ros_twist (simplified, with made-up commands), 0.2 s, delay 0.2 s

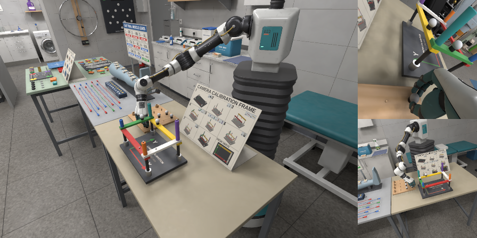R 358 -598 841, -1 0 -100, 87 49 -1, 16, tips 15 31 124, 24 62 125, 6 62 125, -10 40 64, -21 39 57. Base. Camera 1176 9 1466, -77 -37 -52, -41 91 -4

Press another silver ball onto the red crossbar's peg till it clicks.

twist: {linear: {x: -0.001, y: 0.001, z: 0.028}, angular: {x: 0.00, y: 0.00, z: 0.00}}
gripper: {position: 0.001}
thumb: {thumb_x: -0.001, thumb_y: -0.022, thumb_z: 0.008}
index: {index_x: 0.000, index_y: 0.013, index_z: 0.003}
middle: {middle_x: -0.003, middle_y: 0.012, middle_z: 0.004}
ring: {ring_x: 0.000, ring_y: 0.000, ring_z: -0.007}
little: {little_x: -0.001, little_y: 0.001, little_z: -0.005}
cmd_vel: {linear: {x: 0.000, y: 0.000}, angular: {z: 0.00}}
